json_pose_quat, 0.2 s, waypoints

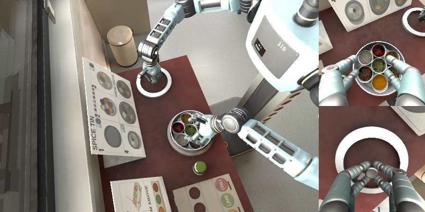R 525 -226 39, 0 0 -100, 53 -85 0, 5, tips 19 -11 131, 19 10 131, -19 11 132, -19 -11 132. L 470 133 135, 45 -31 -84, -56 -83 0, 60, tips 19 38 131, 19 -38 131, -19 -38 131, -19 38 131. Base. Camera 632 345 910, -8 -42 -90, -94 33 -7
{"right": {"position": [0.525, -0.226, 0.039], "rotation": [0.000, -0.961, -0.275, -0.001], "gripper": 0.005, "thumb": [0.019, -0.011, 0.131], "index": [0.019, 0.010, 0.131], "middle": [-0.019, 0.011, 0.132], "ring": [-0.019, -0.011, 0.132]}, "left": {"position": [0.470, 0.133, 0.135], "rotation": [0.085, 0.917, -0.281, 0.271], "gripper": 0.060, "thumb": [0.019, 0.038, 0.131], "index": [0.019, -0.038, 0.131], "middle": [-0.019, -0.038, 0.131], "ring": [-0.019, 0.038, 0.131]}, "base": [0.000, 0.000, 0.000]}

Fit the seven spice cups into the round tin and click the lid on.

{"right": {"gripper": 0.000, "thumb": [0.019, -0.006, 0.131], "index": [0.019, 0.005, 0.130], "middle": [-0.019, 0.012, 0.130], "ring": [-0.019, -0.013, 0.131]}, "left": {"position": [0.470, 0.207, 0.151], "rotation": [0.087, 0.916, -0.280, 0.274], "gripper": 0.061, "thumb": [0.019, 0.039, 0.131], "index": [0.019, -0.039, 0.131]}}
